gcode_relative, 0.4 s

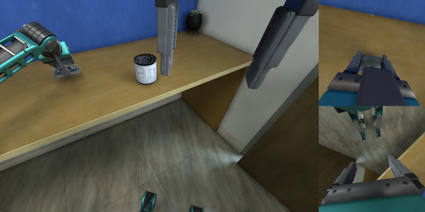R 284 4 282, 0 0 -100, 0 100 0, 94. L 546 564 79, 52 49 -70, 68 -73 0, 59. Camera 118 22 371, 68 19 -71, 26 -96 0

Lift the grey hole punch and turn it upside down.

T1 G91 G1 X10.5 Y10.3 Z3.9 A2.1 B2.0 C-3.6 S94.0
T2 G91 G1 X-1.4 Y-12.5 Z17.0 A7.8 B6.9 C-5.9 S49.1
